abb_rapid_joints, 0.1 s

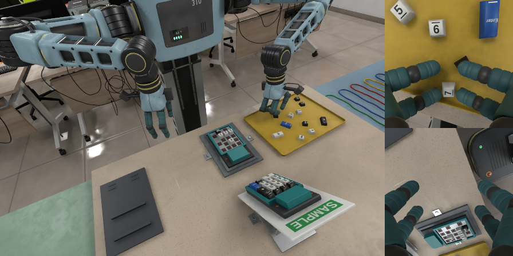R joints 117 64 -117 130 -83 81 88, 368 -215 135, 0 0 -100, -90 43 0, 70, tips 19 -43 131, 19 43 131, -19 43 131, -19 -43 131. L joints 93 55 -118 125 -115 70 10, 398 202 7, 16 7 -98, 40 -92 0, 17, tips 19 16 109, 19 -17 109, -19 -16 109, -19 16 109. Torso joints 699. Base. Camera 817 -248 543, -67 18 -72, 39 91 -13
T_ROB_R: MoveAbsJ [116.9,63.5,-116.9,129.9,-82.5,80.7,88.4], vmax, fine, tool0;
T_ROB_R: g_MoveTo 69.9;
T_ROB_R: Set_thumb [18.7,-43.3,131.2];
T_ROB_R: Set_index [18.6,42.7,131.4];
T_ROB_R: Set_middle [-18.6,43.1,131.1];
T_ROB_R: Set_ring [-18.6,-43.4,130.9];
T_ROB_L: MoveAbsJ [92.7,54.7,-117.5,124.8,-114.5,70.0,9.6], vmax, fine, tool0;
T_ROB_L: g_MoveTo 16.8;
T_ROB_L: Set_thumb [18.6,16.5,108.8];
T_ROB_L: Set_index [18.6,-16.5,109.4];
T_ROB_L: Set_middle [-18.6,-16.3,109.0];
T_ROB_L: Set_ring [-18.6,16.3,108.9];
Set_torso [699.4];
Set_base [0.0,0.0,0.0];

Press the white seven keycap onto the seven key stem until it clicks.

T_ROB_R: Set_thumb [18.7,-43.9,130.5];
T_ROB_R: Set_index [18.6,43.2,131.1];
T_ROB_R: Set_middle [-18.6,42.8,131.2];
T_ROB_R: Set_ring [-18.6,-43.3,130.9];
T_ROB_L: MoveAbsJ [92.6,54.5,-117.5,124.7,-114.6,70.0,9.8], vmax, fine, tool0;
T_ROB_L: g_MoveTo 16.9;
T_ROB_L: Set_thumb [18.6,16.8,109.6];
T_ROB_L: Set_index [18.6,-16.6,109.3];
T_ROB_L: Set_middle [-18.6,-16.9,109.1];
T_ROB_L: Set_ring [-18.6,16.2,109.1];
